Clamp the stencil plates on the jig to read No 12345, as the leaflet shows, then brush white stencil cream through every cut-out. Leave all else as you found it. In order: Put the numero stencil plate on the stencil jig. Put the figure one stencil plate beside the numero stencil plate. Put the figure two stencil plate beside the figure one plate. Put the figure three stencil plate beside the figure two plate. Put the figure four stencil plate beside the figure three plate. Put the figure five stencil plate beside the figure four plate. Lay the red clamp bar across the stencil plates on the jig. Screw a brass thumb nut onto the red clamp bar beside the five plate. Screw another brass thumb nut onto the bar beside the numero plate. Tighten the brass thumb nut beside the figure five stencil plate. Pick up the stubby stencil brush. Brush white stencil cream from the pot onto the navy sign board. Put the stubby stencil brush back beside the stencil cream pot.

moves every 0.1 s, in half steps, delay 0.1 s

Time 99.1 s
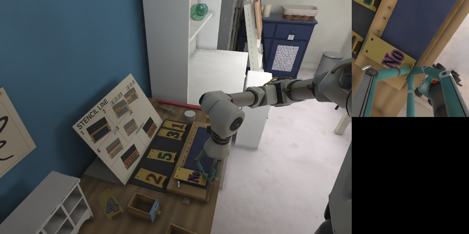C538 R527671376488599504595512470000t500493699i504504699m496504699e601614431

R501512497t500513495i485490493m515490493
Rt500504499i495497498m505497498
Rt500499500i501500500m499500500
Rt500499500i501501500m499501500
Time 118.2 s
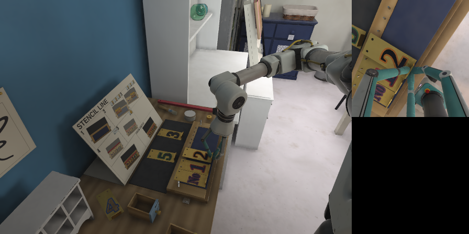C538 R536671402488599504594513470000t500493699i504504699m496504699e618583445

R501512497
R501512497t500517493i481488490m519488490
Rt500510495i488492493m512492493
Rt500498499i502499498m499499498
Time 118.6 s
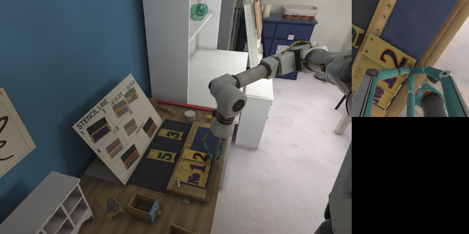C538 R535673402487599504595513471000t500493699i504504699m496504699e618583445

Rt500489500i511504500m489504500
Rt500488501i511505501m489505501
Ri511505502m489505502
R501498497t500498501i504502501m496502501
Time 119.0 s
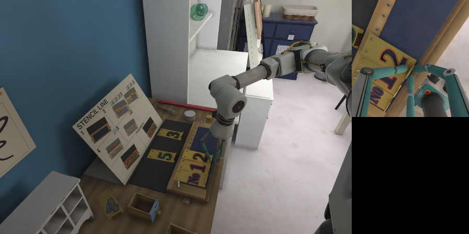C538 R535674402487599504595513470018t500483699i513507699m487507699e618584445

Ri501500500m499500500
Rt500501500
Rm501500500
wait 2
R501480497
R500460500t500503500i498499500m502498500
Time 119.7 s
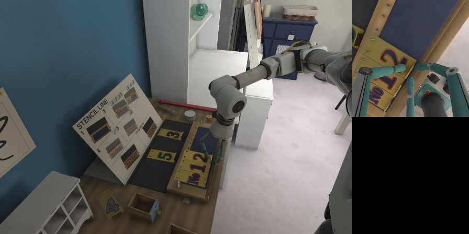C538 R535674402487599504595513470024t500482700i516509699m484509700e618584445

R493440509t500503499i496498499m504498499
R484434525t500508497i490494496m510494496
R463448554t500501500i499500500m501499500
R444466585t500505499i495497498m506497498
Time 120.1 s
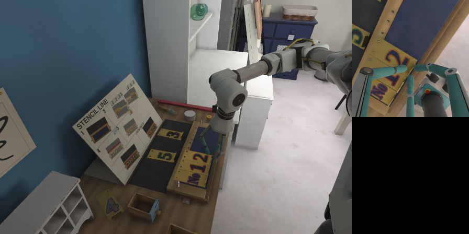C538 R534667404487599504595514470014t500486698i511506698m489506698e619581445

R430484605499502498500t500497502i504502502m496503502
R423492614
R421496616
R421496616500502500500e458510501
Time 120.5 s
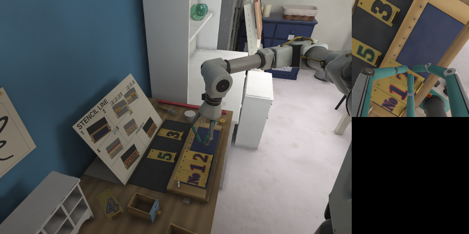C538 R524663419488599503595512470015t500486699i512507699m489507699e616581446

R425500613e453510500
R429504609
R443520587503502501500
R461534561
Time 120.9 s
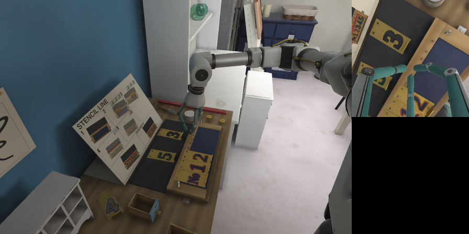C538 R512663438489599503594511469017t500485700i513507699m487508699e608583446

R478542534503502501500
R490540514
R497528503
R499514498
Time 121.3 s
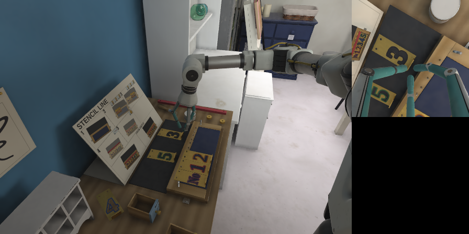C538 R507669446489599503594512468017t500485700i513507699m487508699e603586445

hold
hold
hold
hold
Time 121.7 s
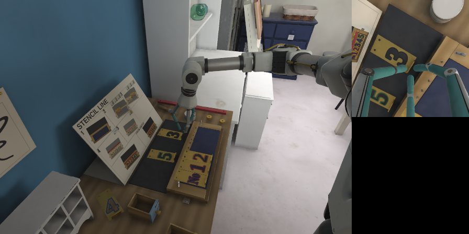C538 R506672446488599504594512468017t500485700i513507699m487508699e603587444

R501510497
R501522497
R501534497
R501538497
R501534497
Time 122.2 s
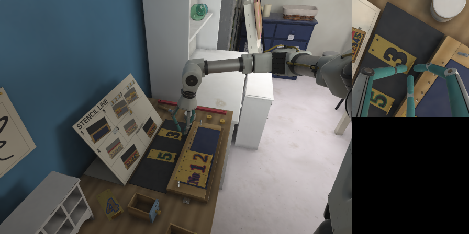C538 R506675446489599504594512468017t500485700i513507699m487508699e603588444

R501526497
hold
hold
R501500497
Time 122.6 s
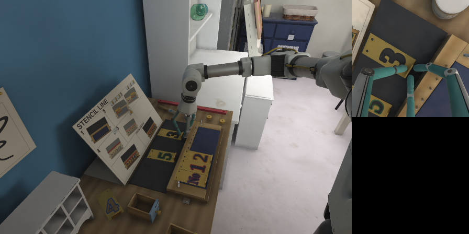C538 R506680447489599504594512468017t500485700i513507699m487508699e602590443

Rt500503500i499500501m501499501
Rt500505500i497498501m503498501
Rt500505500i496498500m504497500
Rt500505500i495497500m505497500
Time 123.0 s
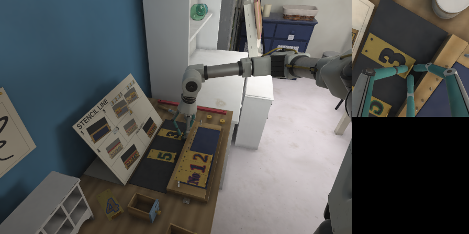C538 R506680446488599504594512468013t500488700i512507700m488507700e602590443

Rt500506500i495497500m505497500
Rt500501500i495497500m505497500
Ri495497499m505496499
Rt500506498i495497498m505496498
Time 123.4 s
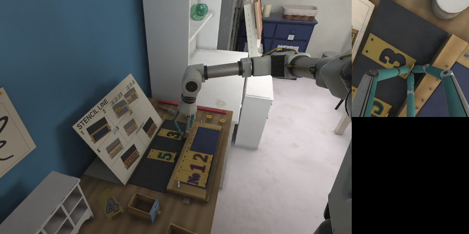C538 R506680447488599504594512468004t500491700i507505700m493505700e602590443

Rt500513495i488493494m512492494
Rt500519493i481489490m519488490
Rt500519492i480488489m521487489
Ri481488490
hold
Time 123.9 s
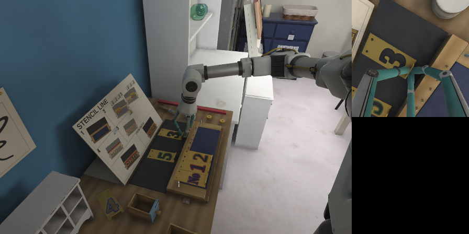C538 R506680447489599504594512468000t500493699i504504699m496504700e602590443

hold
R500480496
R500460496
R502434495
R507418491
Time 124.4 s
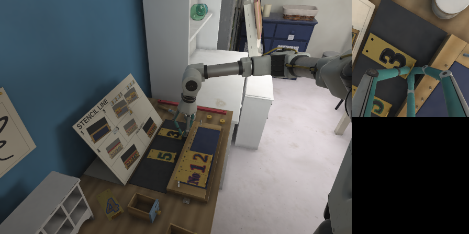C538 R506678446489599504594512468000t500493699i504504699m496504700e603589444

R528420473
R550434452
R572460431
R589478418500498500500
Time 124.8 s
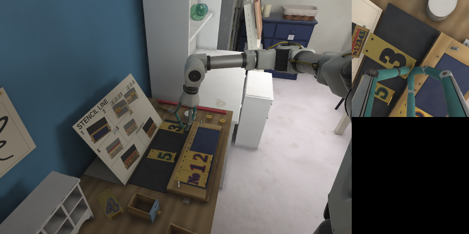C538 R509667443488599504594512468000t500493699i504504699m496504700e607584445

R595492410
R598496406
R598498406497498499500
R595500410497498499500
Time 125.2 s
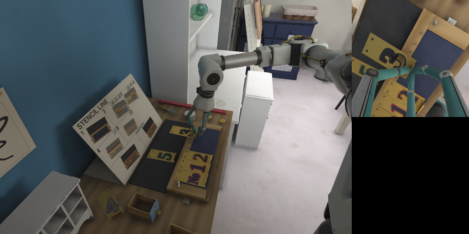C538 R524664430488599504594513469000t500493699i504504699m496504700e618579446

R579508424
R560520442
R537528463
R519530482
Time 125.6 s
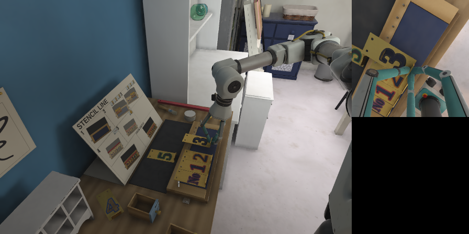C538 R537666418488599504594513470000t500493699i504504699m496504700e627574445

R507522491
R502510495500498500500
hold
R501498497
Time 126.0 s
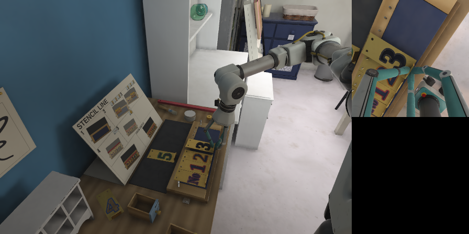C538 R540670416488599503595512470000t500493699i504504699m496504700e627575445

hold
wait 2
R502502499
R502508499498500501500
R502512499
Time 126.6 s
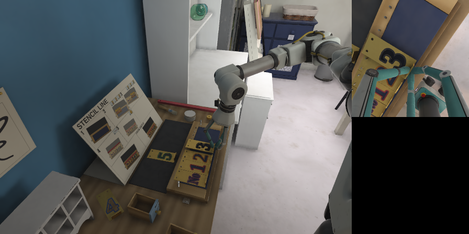C538 R540670416488599503595512470000t500493699i504504699m496504700e627575445

R502514499
R501512497
R501512497t500514495i486490493m515490492
Rt500505499i495497498m505497498
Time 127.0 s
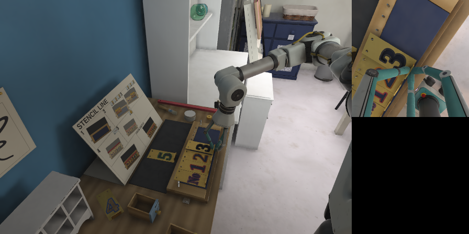C538 R540673416488599502595512470000t500493699i504504699m496504700e628575445

Rt500499500i501500500m499500500
Rt500499500i501501500m499501500
Rt500498500i501501500m499501500
Rt500498500i502501500m498501500
Rt500495500i505502500m494503500
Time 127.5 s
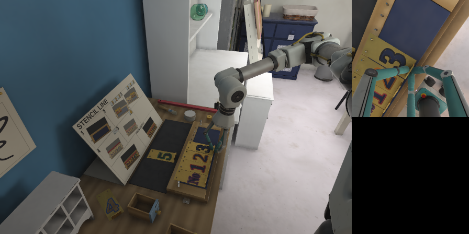C538 R540674416488599502595512470005t500490700i506506699m494506700e627576445

Rt500491500i509504500m491504500
Rt500493500
hold
hold
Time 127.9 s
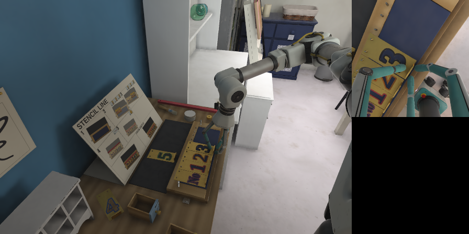C538 R540674416488599502595512470023t500482700i514510699m485510700e627576445

Ri501499501
Ri501499500
Rm499499500
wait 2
R499478498
R498458494t500503499i498499500m503499499
R484438487502502499500t500504499i496498499m505497498
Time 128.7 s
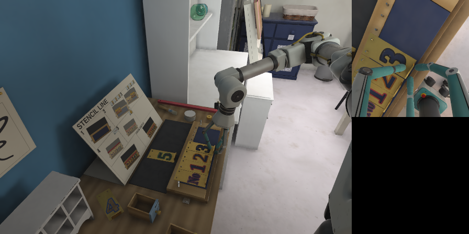C538 R540673416488599502595512470024t500482700i516509699m484509700e627575445

R468434471502506499500t500509497i490494496m512494496
R436450447503512497500t500501500i499499500m501499500e423542505
R409470427507516495500t500505498i494496498m506497498
R388486411509520495500t500496502i505503503m494503503
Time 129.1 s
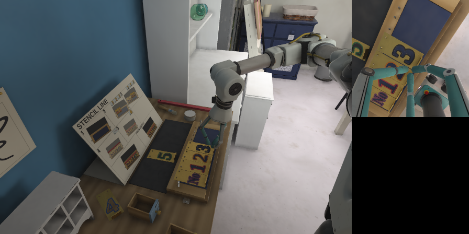C538 R534664411489599504594512467010t500487698i510505698m491505698e623577445

R380494406511522494500m495503502
R379496404511522494500i505503502m495503502
R379496404509522495500
R381496403509522497500
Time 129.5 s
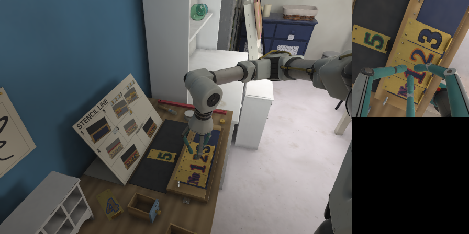C538 R515663397493599509590510457017t500485700i513507700m487507700e596592442

R381498403509522497500
R381498403509522497500e340522420
R379498404509522497500e344496417
R380496406509522497500e347470414
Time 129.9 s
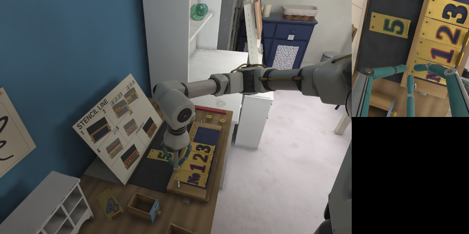C538 R496663383498599515584510446018t500485700i513508700m487507700e568600431

R380496406509522497500e355460407
R380496406509522497500
R380498406509520497500
R380498406509520497500
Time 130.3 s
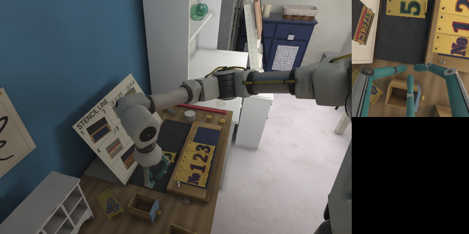C538 R476663368503598520577510437018t500485700i513508700m487507700e543595415

R382498405509520497500
R382500407510522498500
R388506411508520499500
R412524428508516499500
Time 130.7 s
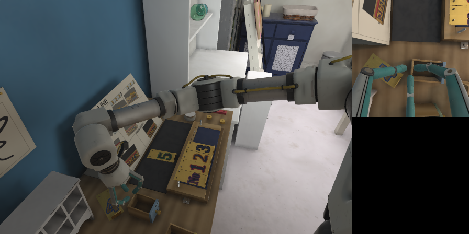C538 R457663354509597524569511428018t500485700i513508700m487507700e525591392

R438540448504510500500
R468550471503506501500
R485548488
R497532497
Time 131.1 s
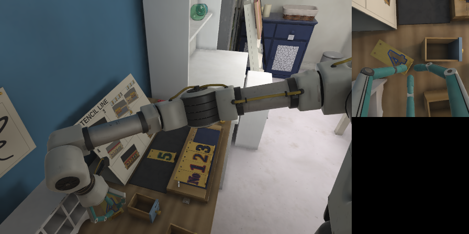C538 R447669346512596526564513425018t500485700i513508700m487508700e517588371

hold
R501504497
hold
hold
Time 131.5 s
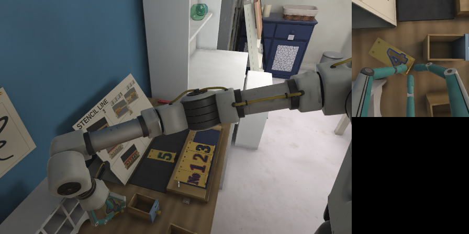C538 R446673346511596526564513425018t500485700i513508700m487507700e517590369

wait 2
R501510497
R499522498503500501500
R502534499
R501536497
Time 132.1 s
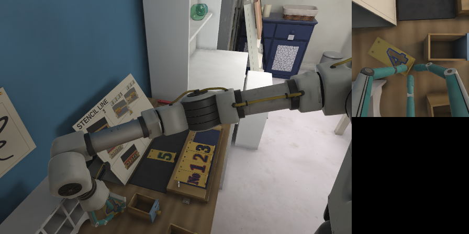C538 R446674346511596526564513425018t500485700i513508700m487507700e517590369

R502534499
R502526499
R502516499
hold
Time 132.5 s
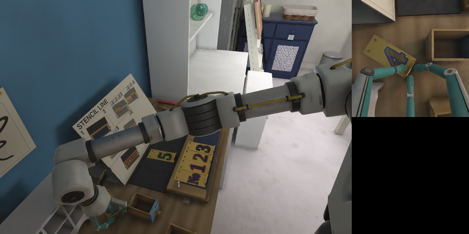C538 R446680346511596527564514425018t500485700i513508700m487507700e517592366

hold
Rt500503500i497499500m503499500
Rt500505500i495498500m504497500
Rt500505500i495498500m504497500
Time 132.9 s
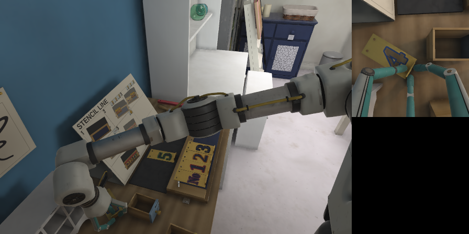C538 R446681346510596527564514425014t500487700i512507700m489507700e517593366

Rt500505500i496497500m504497500
Rt500505500i496497500m505497500
Rt500501500i496497500m505497500
Ri495497499m505497499
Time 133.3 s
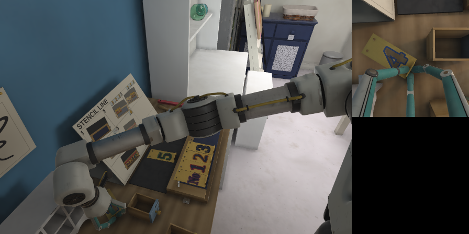C538 R446681346510596527564514425004t500491700i507505700m493505700e517593366

Rt500506498i495496498m505496498
Rt500513495i488493494m512492494
Rt500519493i481489490m519488490
Rt500518492i480488489m520488489
Rt500518493i481488490
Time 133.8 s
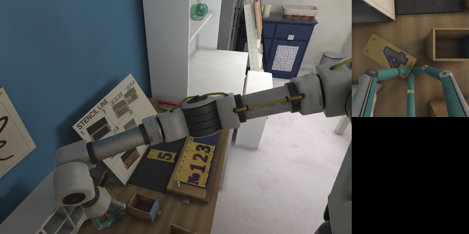C538 R446681346510596527564514425000t500493699i504504699m496504699e517593366

hold
hold
R501478497
R501456497
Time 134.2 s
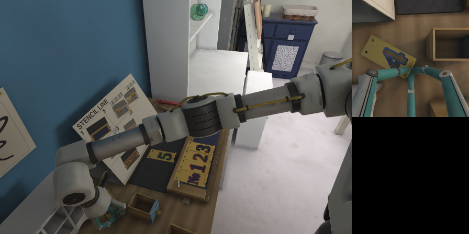C538 R446681346510596527564514425000t500493699i504504699m496504699e517593366

R501424497
R507402502
R528402519500496500500
R553416540500492500500
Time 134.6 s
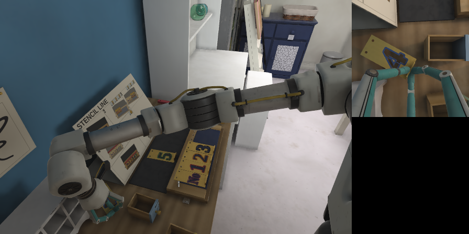C538 R446670346510596527564514425000t500493699i504504699m496504699e517589370

R581446564499488498500
R597470579499484498500e555502637
R609488588501482497500e565490642
R615496592501482497500e570478638
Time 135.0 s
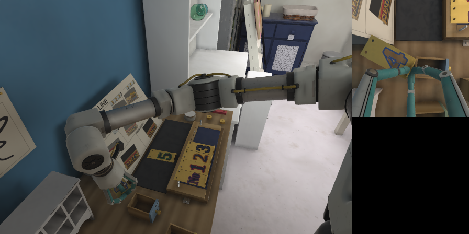C538 R458661356508596527569514429000t500493699i504504699m496504699e522588388

R617498591501482497500
R616500589500482496500
R616500589500482496500
R614498590499482496500
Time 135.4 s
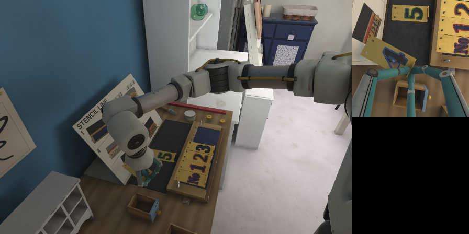C538 R476661372505596528577514437000t500493699i504504699m496504699e535585411

R615498592499482498500m519487490
R615498592499482498500
R614498590501482497500
R614496590501484497500
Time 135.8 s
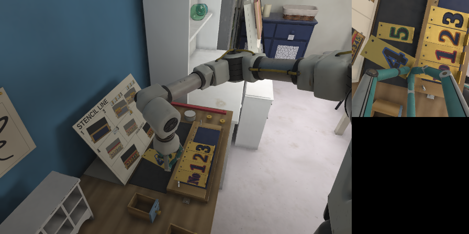C538 R494661387503596528583514445000t500493699i504504699m496504699e552584428

R614496588501482497500
R614496590501482497500
R614498590501482497500
R612498591500482500500
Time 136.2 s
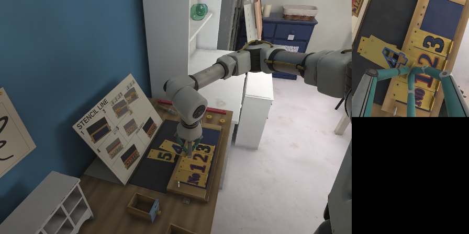C538 R513661402501596528588513454000t500493699i504504699m496504699e574581440

R614498590499482498500
R614496590499482498500
R611498587501484497500
R603502582502484499500
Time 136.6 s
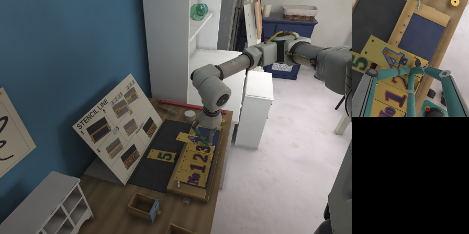C538 R531661417498596528592512463000t500493699i504504699m496504699e599575447

R580518562502488499500
R554534542
R528542519500496500500
R511542507
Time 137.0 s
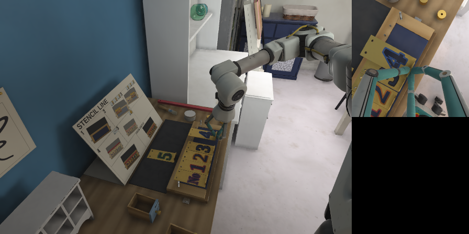C538 R543665427497596528594512469000t500493699i504504699m496504699e619570447

R504528500
R501514497
hold
hold
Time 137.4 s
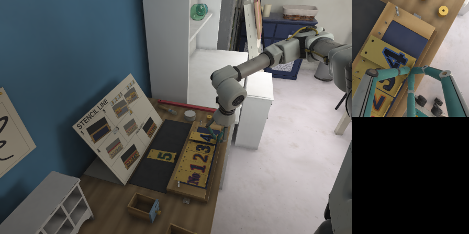C538 R544670428497596528595512470000t500493699i504504699m496504699e620571447

hold
R501502497
R499508496503502501500
R499514496
R500514496
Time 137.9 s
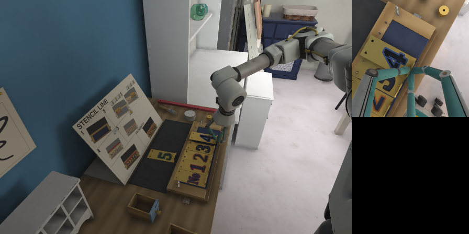C538 R544671428497596528594512470000t500493699i504504699m496504699e620571447

R501512497
R501510497t500513495i486491493m515490493
R501508497t500504499i495497498m505497498
Rt500499500i501500500m499500500
